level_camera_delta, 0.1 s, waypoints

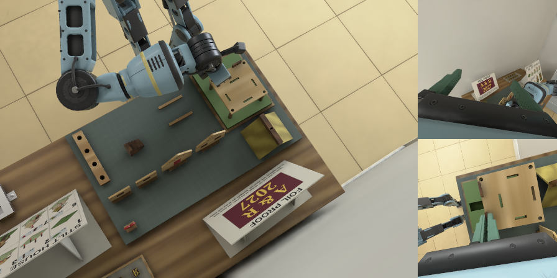R 120 1197 554, 26 95 17, 54 1 -84, 4. L 277 788 645, -8 15 -99, -98 19 11, 110. Base. Camera 1310, 7 96 29, 100 -8 0

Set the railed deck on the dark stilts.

R500507500500501500496 L499500500500500500500 B500500500
